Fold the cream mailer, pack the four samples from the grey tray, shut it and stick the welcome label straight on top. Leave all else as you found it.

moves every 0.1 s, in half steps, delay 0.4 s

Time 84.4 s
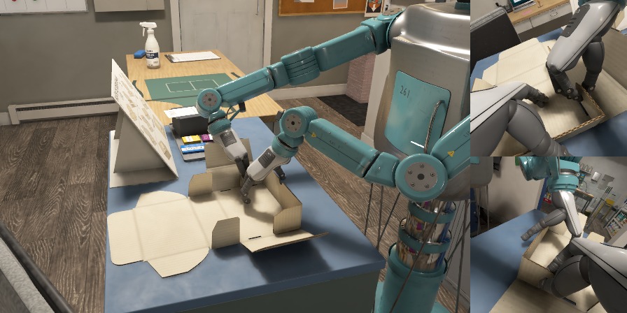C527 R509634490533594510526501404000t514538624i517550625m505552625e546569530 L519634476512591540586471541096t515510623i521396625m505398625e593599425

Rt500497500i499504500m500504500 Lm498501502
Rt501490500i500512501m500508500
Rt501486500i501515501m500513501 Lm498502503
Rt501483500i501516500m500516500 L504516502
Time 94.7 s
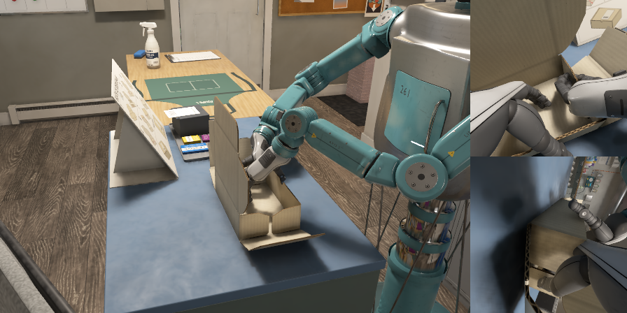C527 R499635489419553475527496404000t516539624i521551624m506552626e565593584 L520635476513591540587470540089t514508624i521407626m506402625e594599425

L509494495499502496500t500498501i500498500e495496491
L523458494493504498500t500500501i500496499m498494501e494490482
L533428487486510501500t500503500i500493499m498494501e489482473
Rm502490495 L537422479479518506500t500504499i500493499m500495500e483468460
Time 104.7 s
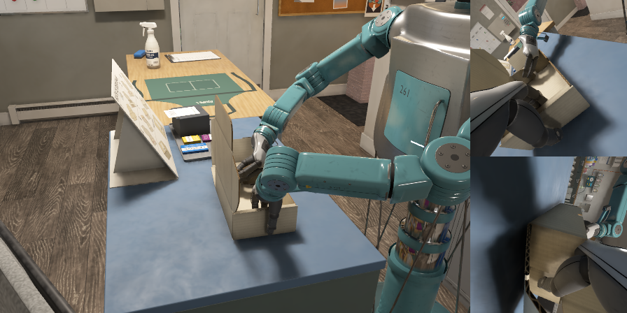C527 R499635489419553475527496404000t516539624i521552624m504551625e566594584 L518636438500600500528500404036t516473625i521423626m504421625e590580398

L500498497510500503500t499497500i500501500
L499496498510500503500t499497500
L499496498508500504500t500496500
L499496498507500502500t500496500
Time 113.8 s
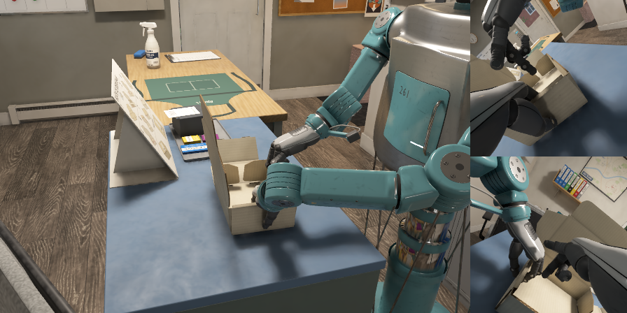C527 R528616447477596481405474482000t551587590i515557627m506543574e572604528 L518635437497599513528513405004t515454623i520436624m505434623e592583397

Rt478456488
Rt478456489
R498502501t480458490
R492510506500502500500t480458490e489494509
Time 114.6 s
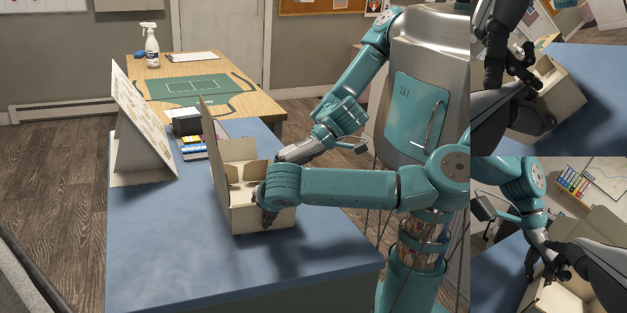C527 R529618442478596480405474482000t551587590i515557627m506543574e570602525 L518635437497599513528513405004t515454623i520436624m505434623e592583397

R497524502t471447482i496493498e492494503
R498528504t470447481i497492497e498498501
R497530505t470447481i497491497e503502500
R498532504t469447482e503504498
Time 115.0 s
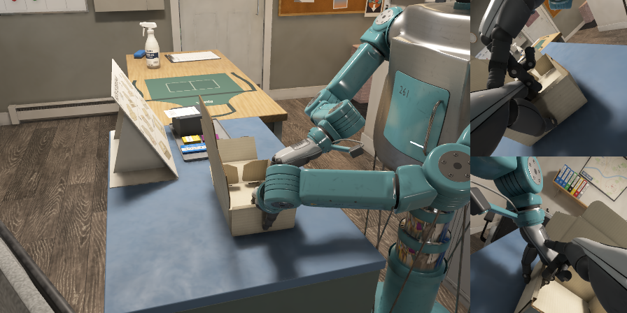C527 R527620443476595479405473484000t552588590i516557626m506543574e566599528 L518637437498599513528513405004t515454623i520436624m505434623e592583398

R497532505t469446482i496495499 Lt503476487m500505500
R497532505t469447482i496496499
Rt468446480
Rt469447482i496493498
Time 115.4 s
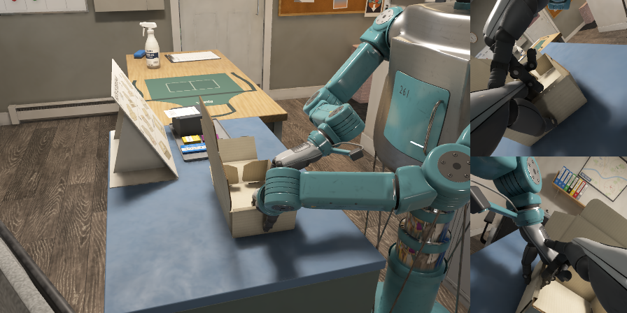C527 R527622442475594477406471484000t553588589i516555626m506543574e565599529 L518637437498599514528514405004t515454623i520436624m505434622e592583398

Rt467446480
Rt470447481
R496532508t469448482 Lt502483492i500512496m500504499
R496534508t468446480 Lt502487494i500509497m500502499
Rt468446481i496492497 Lt501491496i500507498m500501500
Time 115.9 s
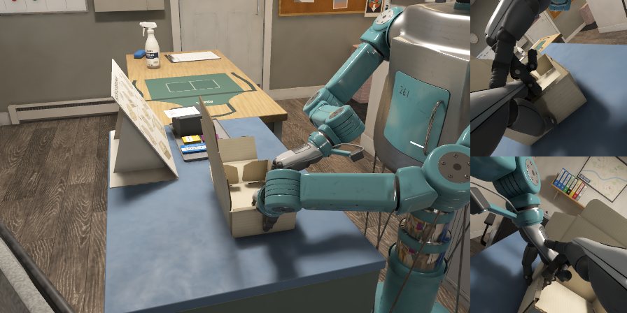C527 R527622442475594476406470484000t552587590i515559627m506543574e565600530 L518637437498599515528515405004t515453622i520435625m505433624e592584398

R496536508t467446480i497490497 Lt501493497i500506499m500501500
Rt467446480i497488496 Lt501494498i500505499m500501500
Rt469447482 Lt501495498m499500500
Rt471448480i497488496 Lt501496499i500504499
Rt472449480i496494498 Lt501497499
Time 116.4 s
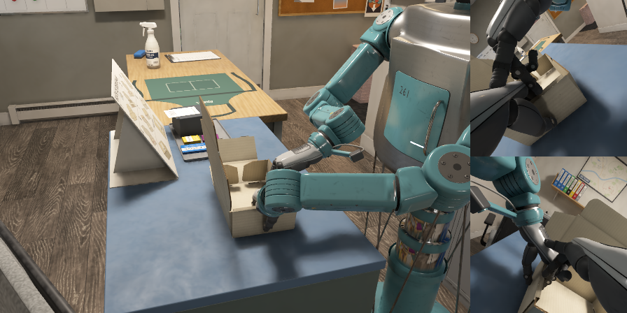C527 R527622442474594476406470484000t553588589i515559627m506543574e566600530 L518637437498599515528515405005t515453622i521434625m504432624e592584398

Rt469447479i496493497 Li500504499
R495536507t470448482 Lt501497499i500504499m501500500
Rt470447481i497492497
Rt469447480i497490497
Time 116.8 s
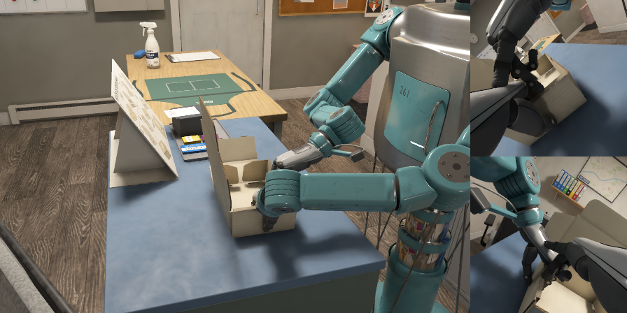C527 R527622442474593475406470484000t552587590i516555626m506543574e566600530 L518637437498599515528515405006t515454623i521434625m504432625e592584398

Rt468446480i497489496
Rt470447481i497489496 Lt500498500i500503500
Rt470448482i497488496 Lt500499500i500501500
Rt468446480i498487496 Lt500501500i500499500m500499500
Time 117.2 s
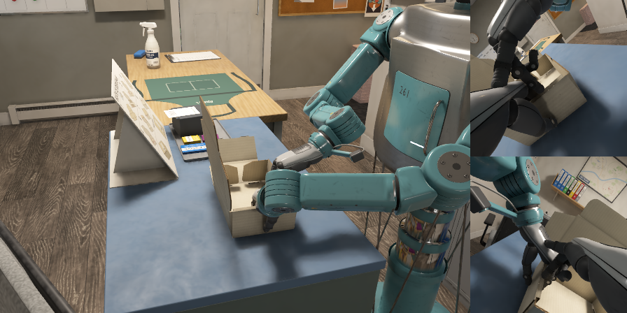C527 R527622442474593476406470484000t552587590i516556626m506543574e566600530 L518637437499599515528515405007t515454623i521433625m504431625e592584399

Rt470448482 Li500499500m500498500
Rt467446480 Lt500502500i500498500m500498500
Rt469448482i500486495 Lt500503500i500498500m500497500
Rt469448482i500485494 Lt500508500i500495499m500494500
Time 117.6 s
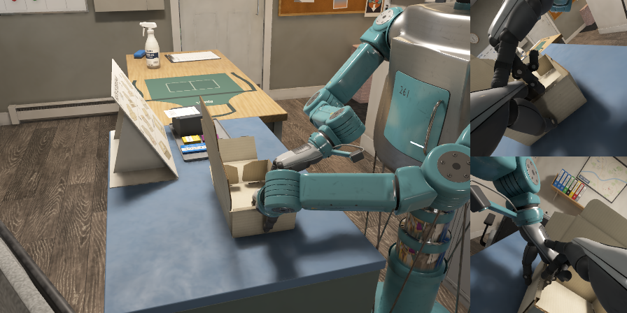C527 R527622442474593476406470484000t553587590i516555626m506543574e566600530 L518637437499599515527515405008t515454623i521433626m504431625e592584399

Rt468447480i503482493 Lt500521501i500489500m500489500
Rt470448481i500479491 Lt500526501i500485500m500485500
Rt469448482i498480491 L495484504495498507500t500526500i500483500m500483500
Rt467447481 Lt500523500i500482500m500482500
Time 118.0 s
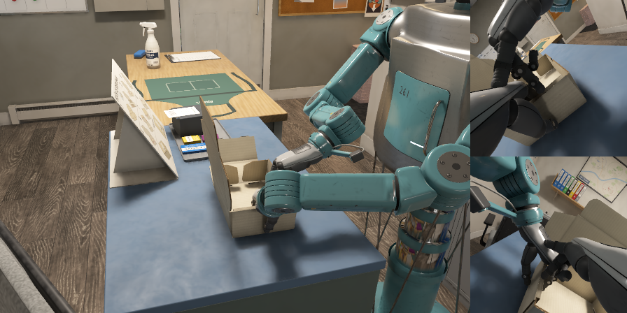C527 R527622442474593476406470484000t552587590i516554626m506543574e566600530 L518637437499599515527515405013t515457623i521430625m504428625e592584399

Rt466448482 Lt500521500i500484500m500482500
Rt464448481 Lt501516501i500489500m500487500
Rt466449482i493493496 Lt500517499i500494499
Rt464448481i492492496 Li500496499
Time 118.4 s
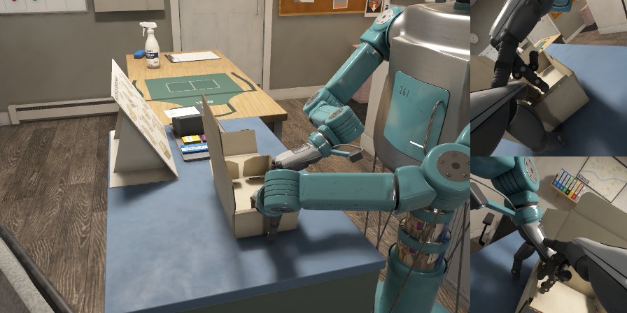C527 R527622443474593476406470485000t556586589i523542622m506543574e566600530 L518637437499599516528515405066t515488624i521409626m504407625e592584398

Rt466450483 Li500497499
Rt466450482i493493496
Rt467450482i493493495
Rt465449481i492493495
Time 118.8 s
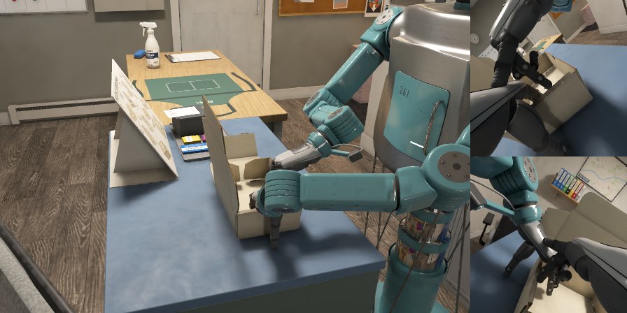C527 R527622443474594476406470485000t556586589i523541622m506543574e566600530 L518637437498599516528516405096t515508624i521397625m504394625e592584398

Rt464449481i493493496
Rt466450482
Rt466450482
Rt467450482
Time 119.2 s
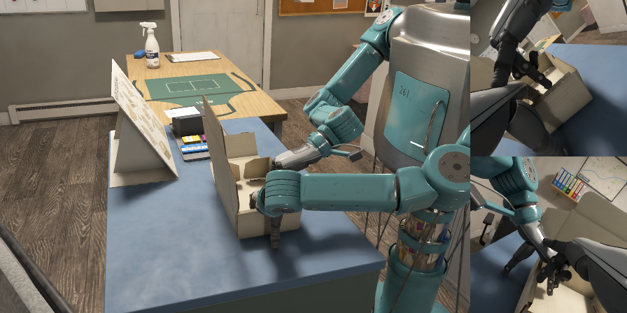C527 R527622443474594476406470485000t556586589i523541622m506543574e566600530 L518637437498599516528516405096t515512623i521396625m504394625e592584398

Rt466450483
R500536503512502493500t466451483
Rt464449482
Rt464449481
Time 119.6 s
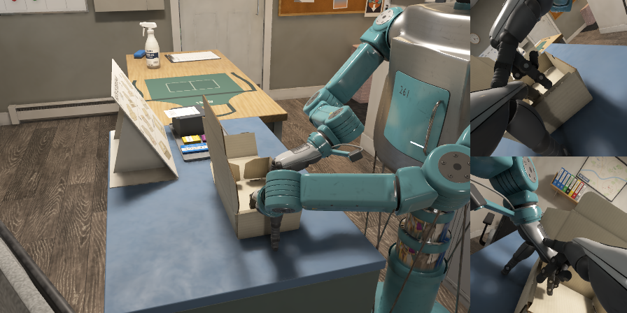C527 R527622443474594476406470485000t556586589i523541622m506543574e566600530 L518637437498599516528516405096t515512623i521396625m504394625e592584398

Rt466451483i492492495
Rt467451482i494493496
Rt466451483i497494497
R501534502t465450481i495498498
R498524501t466451482i494499499
R497514502t465450481i496499499
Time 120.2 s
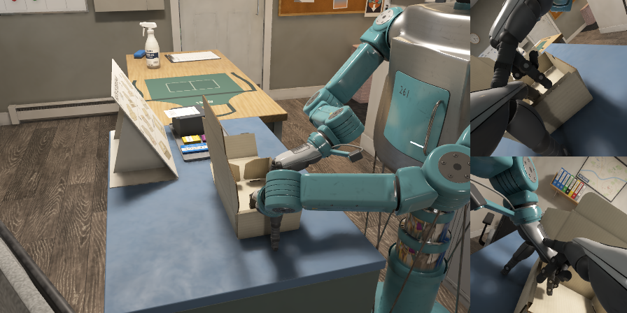C527 R527622443474594476406470485000t556586589i522540622m506543574e566600530 L518637437498599516528515405096t515512623i521396625m504394625e592584398

R497498502t468451482i495500499
R498484504t468451482i495499499e483476488 L498480504
R498468501t468451481i494501499e471464490 L498464501
R498454507t468451482i494501499e471466492 L500448500i500498499
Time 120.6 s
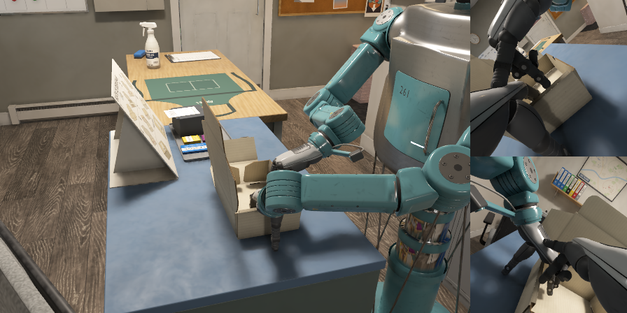C527 R527622443475594477406471484000t555586589i518544623m506543574e566600530 L518637437498599516528516405096t515512623i521396625m504394625e592584398

R494458541506500495500t466450481i495499499e475482523 L500438503497498502500e503474472
R489470580508500491500t468451482i495499499e476496557 L501438504498494501500
R488480604508500491500t469451482e480500577 L500444510500482500500
R488482607509500493500t468450480i495496498e483500582 L501452514502470499500
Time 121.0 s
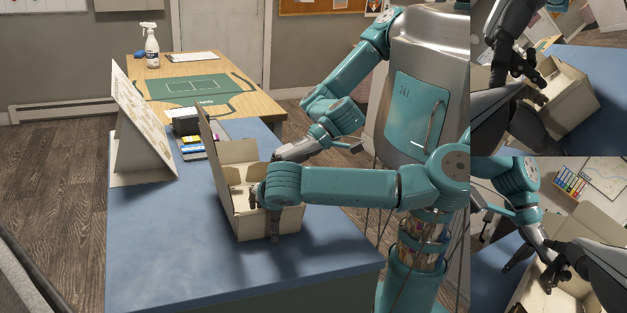C527 R527617443476595479405473484000t554587590i517550625m506543574e562596529 L518632437497599515528515405096t515512623i521396625m504394625e592583397

R488478604509500493500t473455485e486494582 L504464518502464499500
R488476604508498494500t477459489e489490586 L503476520503462498500
R485478606508490494500t476459489i495496498 L502482522503462498500
R480482607508482497500t478461491 L502484522503460498500
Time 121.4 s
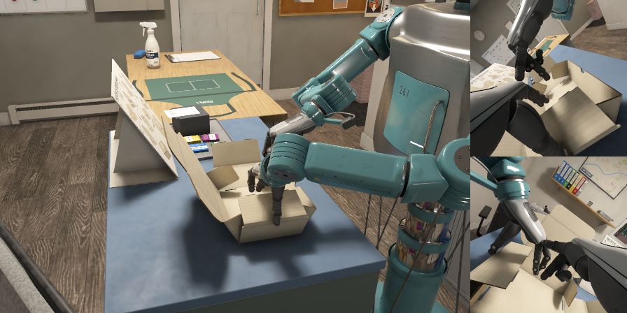C527 R525609462480597483404477483000t553587590i516552626m506543574e557594543 L518619439495599514539514409096t515512623i521398625m504394625e595578390

R475486604508474497500t478461490 L503482520503460498500
R472488604507470499500t477459489 L503482520503462498500
R469488603507466499500t477459489 L502482522503462498500
R469490603507464499500t478461490 L502482519503464498500
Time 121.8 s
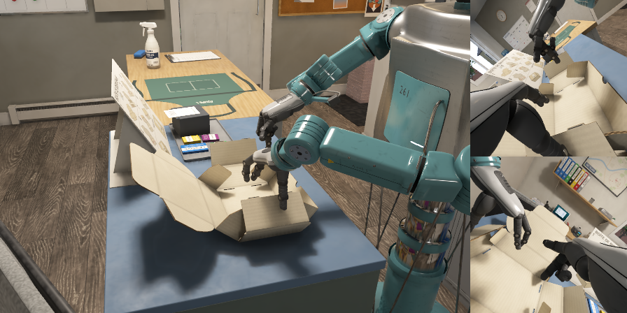C527 R522605481484598487404481477000t553587590i516552626m506543574e555593558 L518615443494599514560515421096t515512623i521398625m504394625e598578387

R469492603507464499500t478461490 L501490512502476499500
R471496602506464501500t477459489 L501496504
R470506598503462500500t478461490i494496498
R471520592503462500500t478461490i496497498
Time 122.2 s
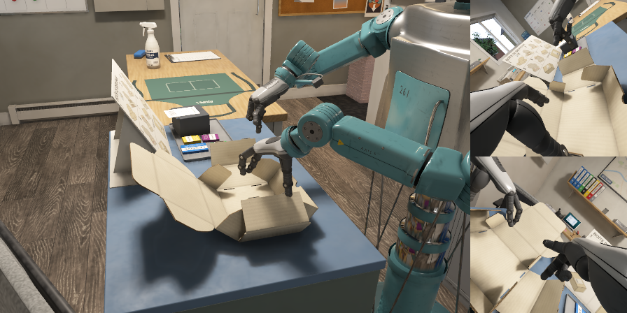C527 R516603505488599489413484453000t553587590i516552626m506543574e561584589 L519611448491599513581515443096t515512623i521398625m504394625e600577385

R471536589500462500500t477459489i495497498
R473550585498462501500t478460490
R472556584495464504500t478461491
R473554575495466504500t477459489
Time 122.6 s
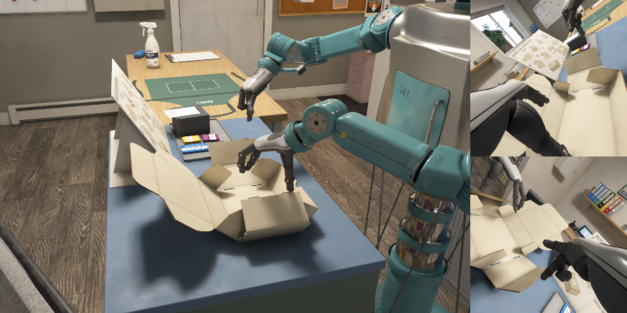C527 R510604526490599489429485431000t553587590i516553626m506543574e571572607 L519610448491599513583515447096t515512623i521398625m504394625e600578385

R483534546497476502500t477459489
Rt478461491
R500500500t478460490
Rt478461490
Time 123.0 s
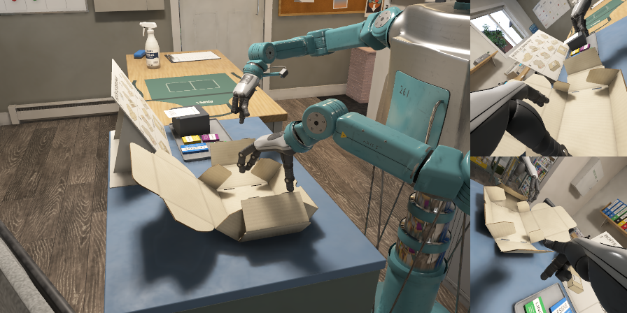C527 R505613541491599485447483417000t553586590i516552626m506543574e576568613 L519610448491599513583515447096t515512623i521398625m504394625e600578385

R500500500t478460490
Rt477459489
Rt478461491
Rt478460490
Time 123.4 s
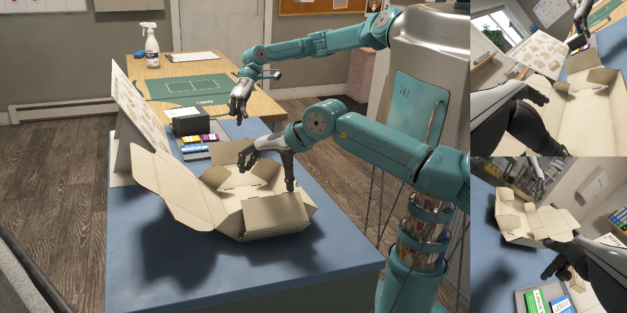C527 R504616545492598484453482413000t553586590i516552626m506543574e577569613 L519610448491599513583515447096t515512623i521398625m504394625e600578385

Rt477459489
Rt477459489
Rt478460490
Rt478461490
Rt477459489
Rt478461490
Rt478461490
Rt477459489
Rt481463492i495498498
Rt480462500i493506500m500500504
Rt476450521i493524502m499503520
Rt476436531i495540500m498524542
Rt472414536i498543496m497555544
Rt467395537i498528496m499552528
Rt469398538i499517496m500535508
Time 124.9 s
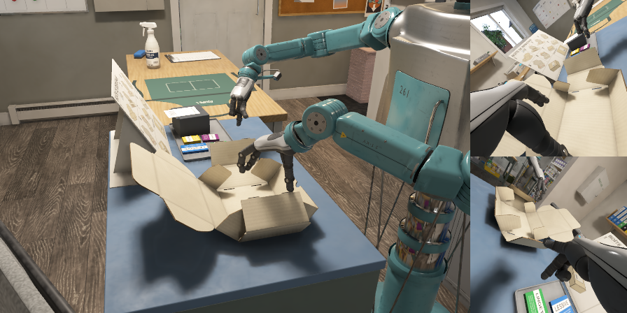C527 R504616545492598484453482413000t553587590i516556627m506543577e577569612 L519610448491599513583515447096t515512623i521398625m504394625e600578385

Rt468396537i498510497m501515500
Rt473399537m501511499
Rt474398537i499503499
Rt471400537i501498501m501500501
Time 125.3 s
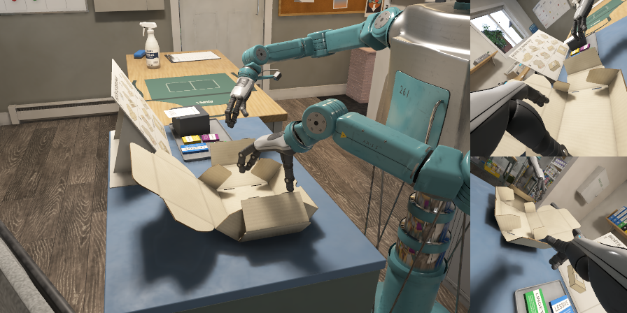C527 R504616545492598484453482413000t554591585i513599625m503595626e577569612 L519610448491599513583515447096t515512623i521398625m504394625e600578385

R509486480498494501500t470420539i500476505m501478501 L494498518495506497500
R523460449494486502500t471425538i499476505 L485492542488518492500
R530444425492478503500t470423538m501484499 L478500559481526489500
R532442418494474505500t471424539m501491499 L477518561481528489500
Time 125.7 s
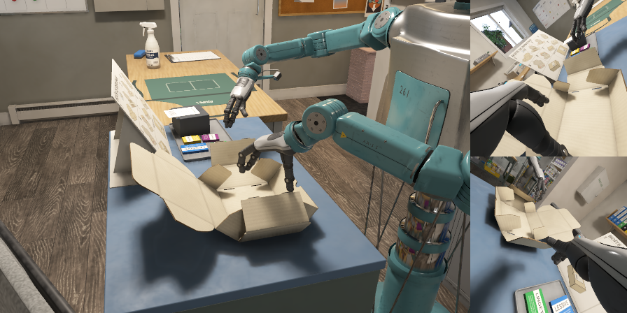C527 R504616545492598484453482413000t553591585i513606623m502604625e577569612 L519610448491599513583515447096t515512623i521398625m504394625e600578385

R533454413498470507500t471423539i500496500 L483552546487522493500
R532472411503468510500t470424539i501495500 L492582522493510498500
R527490415510468515500t471423539 L498598504497502500500
R523504423514468517500t469422538m500498500 L500594500
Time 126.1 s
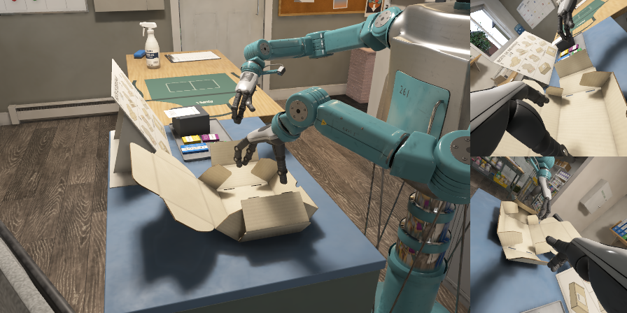C527 R508608533492598479464478409000t554591584i512586628m503582626e575570611 L516611457498600505576505435096t515512623i521398625m504394625e592575392

R521510430514470517500t469422538 L500580500
R519514431515470516500t469422538 L501566502
R521516430516470518500t469421538 L502550499
R521520430516470518500t469421538i500499500 L500538497
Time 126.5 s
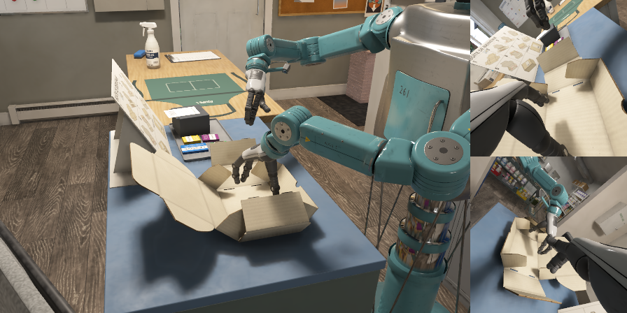C527 R515603514487598483490481402000t554592584i513582628m503578626e565575600 L514629461501600500571500430096t515512623i521398625m504394625e588581401

R517540441514474514500t472423538 L500522500
R511570456509480511500t472423538 L503520498
R506566475505488506500t472423538i501500500
R501536492t470422539m501500500 Lm499498501
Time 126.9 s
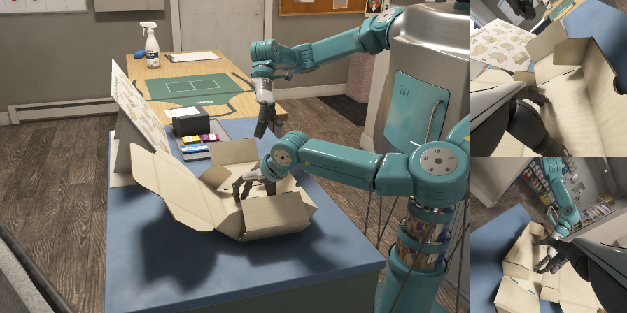C527 R519606500478597490513493401000t554592584i513581628m502577626e557578588 L514639461499600501571501430096t515512623i521398625m505395625e590585404

Rt470422538
Rt470421538
Rt470422538m501499499 Lt501500500m499497501
Rt470421538
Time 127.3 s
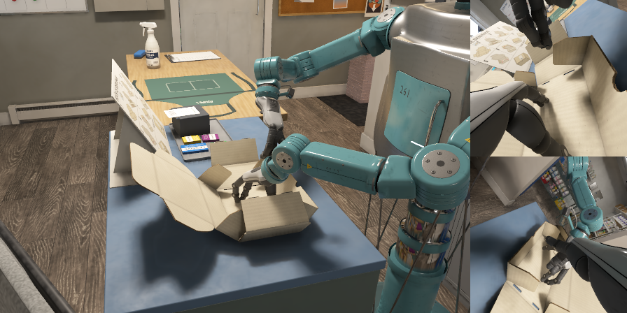C527 R520617494474596493523499403000t554592584i514582628m503577626e556583582 L514640461498600501571503430096t515512623i521398625m505395624e591586403

Rt469421538m501499500
Rt469420538 Lm498496501
R496500501t469421538
Rt468420538
Rt472423538 Lt501499500m498495501
Rt470421539
R497502500t468420538
Rt468420538 Lm498495500
Rt471422538
Rt470421539 Lt501500500
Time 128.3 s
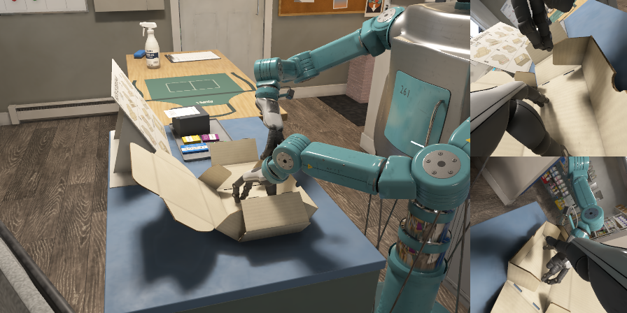C527 R520617494474596492523499403000t554592584i514582628m503578625e556583582 L514640461497600502571503430096t515512623i521398625m504395626e591586403

Rt469421538 Lt501499500m498495500
Rt468420538
Rt471422538i501500500 L502518499t501497500
Rt470421539 Lt501496501
Rt469421538 Lt501495501m499498500
R497510500t468443538i501517497m501495500 Lm499500500
R494528499t467447538
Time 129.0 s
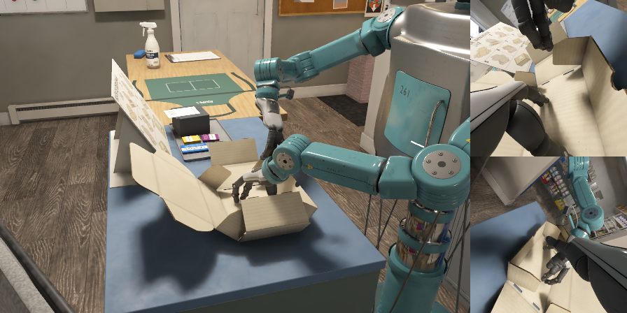C527 R520617494474596492523499403000t554592584i514582628m503578625e556583582 L514640461497600502571503430096t515512623i521398625m504391625e591586403

R494544499502500499500t468447537i501512498m501494500 Lm500501500
R497546500t475444534m500494500 Lm500502501
R497536500t485443533
R498522501t489444535i504499501m501494499 Li501495498m500503501
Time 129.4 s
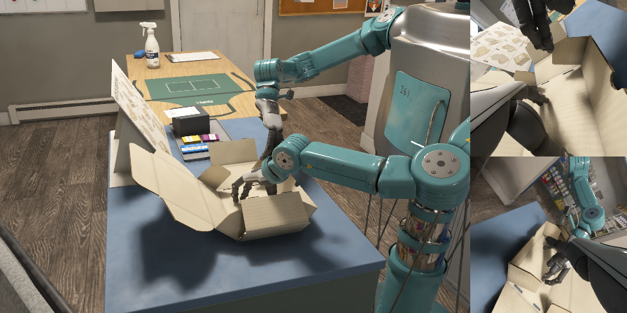C527 R520618494474596492523498403000t551592586i515592627m504575626e556583582 L514640461498600501571502430096t516511622i521398625m503390625e591586403

R498512501t490444537m501494500 Lt500496501m500504501
Rt490444537i505502501m500495500 Li501494498m500504502
Rt490444537i505502501m500495500 Li500494498m500505502
R497500500t490444537i505500501m500494500
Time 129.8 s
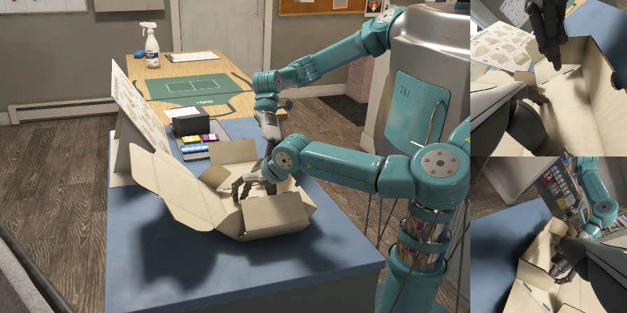C527 R520626494474596493523499403000t531593585i511602624m503569626e558586582 L514640461498600501571502430096t516511622i521398625m504391624e590586403

Rt490444537i506499501m500494500 Li499500500m501505502
Rt490444537i506500501m500494500 Li500502501
Rt490444537m501494500 Lm501506502
Rt490444537m501494499
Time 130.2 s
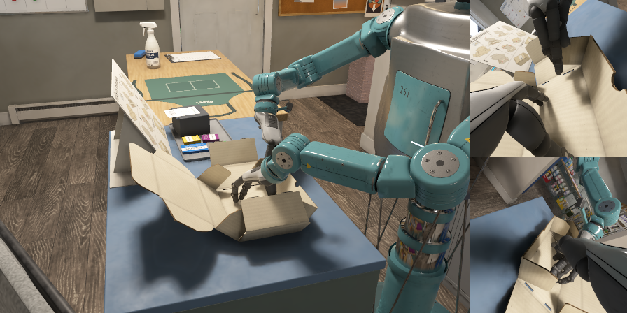C527 R520627494474596493523499403000t530593585i510609621m503563625e558587582 L514640461498600501571502430096t516511622i521392624m504391625e590586404

Rt491444538m501494500 Lm500506502
Rt491444537i506495503m500499499 Lm500507502
Rt491444537i507497502m500499500
Rt491444537i507494503m500499500
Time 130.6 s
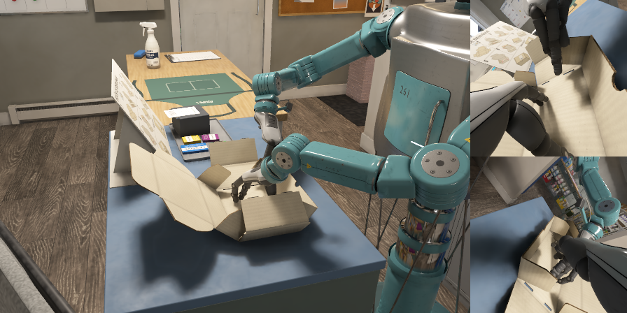C527 R520627494474596493523499403000t530593585i510612620m504555626e558587582 L514640461498600501571503430096t516511623i521394624m504392625e590586404

Rt491444537i506493503 Lm501508502
Rt491444538i506492504
R494502499501500494500t492444538 Lt499496501
R485504497505500483500t491444538i506494503
R478506495507500474500t491444538i506494503 Lm501509502
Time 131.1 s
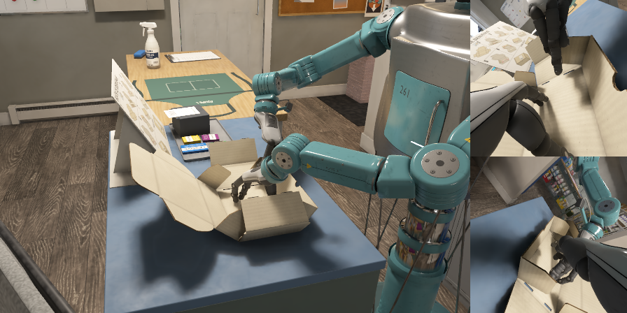C527 R520627494474596493523499403000t529593584i510608622m504551625e558587582 L514640461498600501571503430096t516510623i521394624m504392625e590586404

R477508493508500471500t491444538
R477510493508500471500t491444538
R475510494508500471500t491444538i506497502
R478512495509500470500t492444538i506496503m500499500 Lm501509501
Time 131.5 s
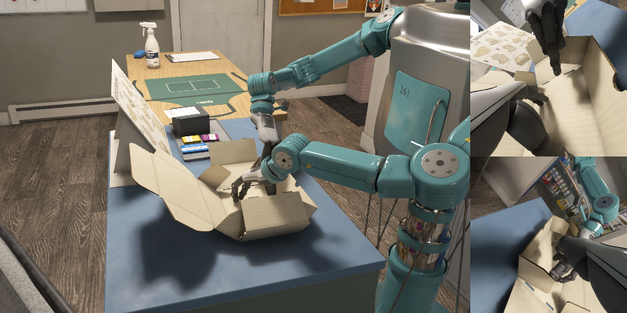C527 R518628494484599496523499403000t529593584i510606622m504551625e556586577 L514640461498600501571503430096t516510623i521394624m504392625e590586404

R478514495509500470500t491444538i506495503
R478516495508500471500t491444538i506493503 Lm501510501
R478516495508500471500t491444538
R481518495509500473500t491444538i507495503 Lm501510502
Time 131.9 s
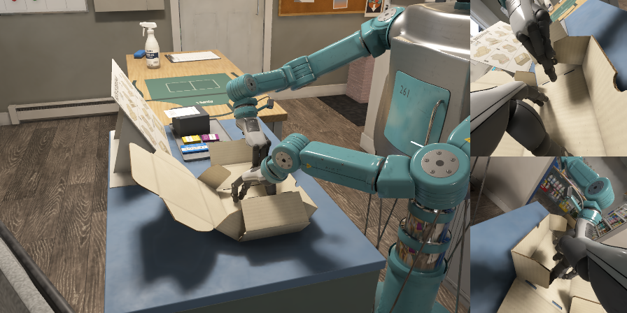C527 R514630493502600500523500403000t529593584i510608622m504551625e552584569 L514640461498600501571503430096t515510623i521394624m504393625e590586404

R482518494508500478500t491444538i506494503
R488516497506500485500t491444538i506494503
R494508499504500492500t491444538
Rt491444538
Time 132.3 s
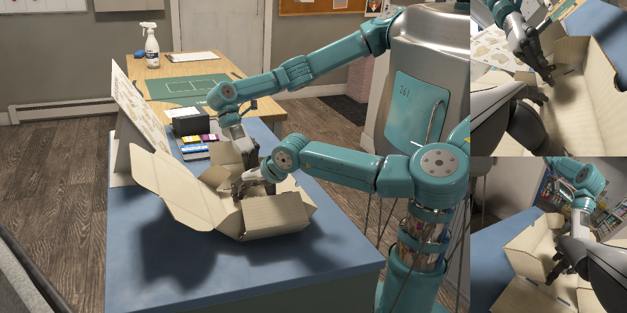C527 R511633492524597506523500403000t529593584i510606622m504550625e548581555 L514640461498600501571502430096t515511623i521394624m504393625e590586404

Rt491444538 Lm501511503
Rt491444538
Rt491444538
Rt491444538
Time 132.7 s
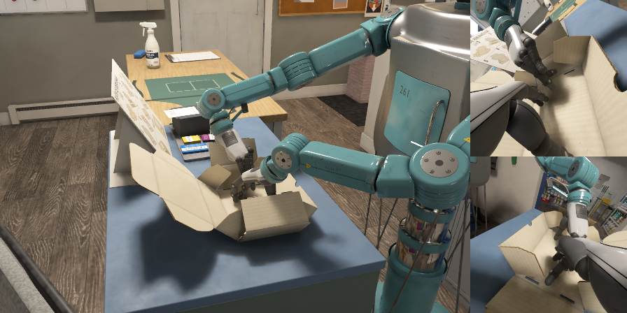C527 R510635491534594509523501403000t529593584i510607622m504550625e546575541 L514640461498600501571502430096t515510623i521394624m504393625e590586404

Rt491444538i506496503
Rt492444538 Lm501511502
Rt492444538m500499499
Rt492444538
Rt491444538
Rt491444538
Rt491444538
Rt494445537i505493503 Lm501511501
R494492499498500504500t495446537i505492504m500503501
R488478497497500510500t494439538i505485505m500514502
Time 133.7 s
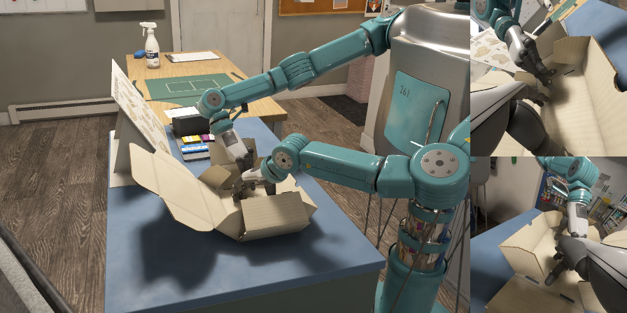C527 R510635492533594509523501403000t529593584i510610621m504549624e546575541 L513640462497600502571503430096t515510623i521394624m504393626e590586404

R488468497495500519500t494427538i504480506m500520501 Lt500496501
R496464498492500529500t495424538i505479506m500523501
R504466502490500533500t494424539i504482505m500515500e509518592
R504466502489500534500t493424540m500509500e510510581 Lm500510502
R506468501489500534500t493427541m500505499e512508570
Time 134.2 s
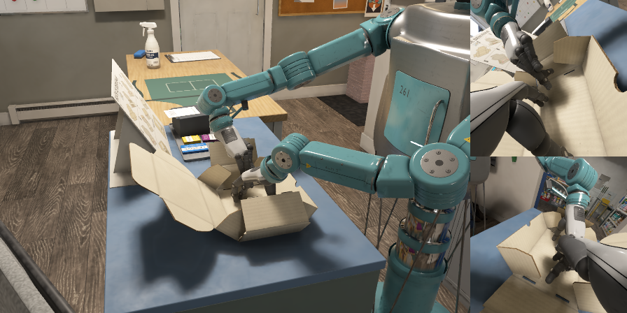C527 R508631491526596507523501403000t529593583i510604623m504560626e546576546 L513640462498600501571503430096t515510623i521394624m504394625e590586404

R506468501489500534500t492420541 Le496496501
R507470502490500533500t493425541 Lm500509502
R507468502490498533500t494423541
R517474505491498527500t491420542m500503501 Lt501497500m501509502
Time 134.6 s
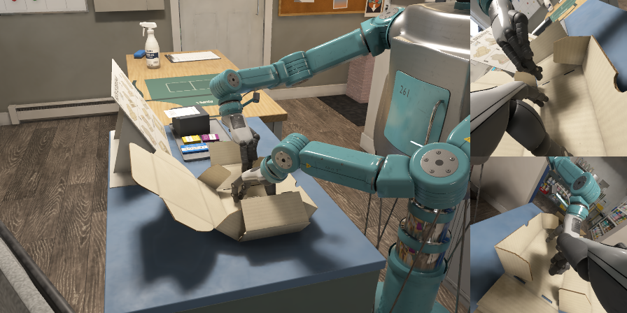C527 R508624491502600501523500403000t530592580i511600625m503573625e548579563 L514640462498600501571503430096t515510623i521394624m504394625e590586404

R527478509493500521500t493424541i504487503
R534488514496500511500t493423541 Lt501497501
R538492516t495423542m500502500 Lt501497501
R534502514t494423542m499502500
